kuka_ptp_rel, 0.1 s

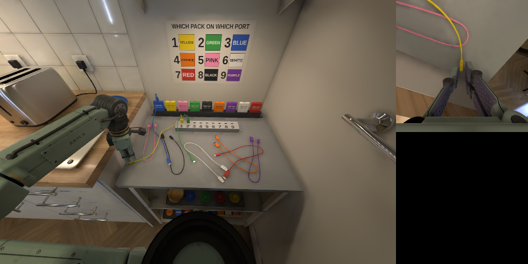R joints -96 104 86 114 -99 -92 -134, 566 298 53, -5 10 -99, -90 -44 0, 14. Torso joints 596. Base. Head 1 45. Camera 238 1 528, 71 1 -70, 1 -100 0

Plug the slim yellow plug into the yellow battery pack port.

PTP_REL {A1 0.65, A2 0.41, A3 1.21, A4 0.58, A5 0.95, A6 0.65, A7 -0.73}
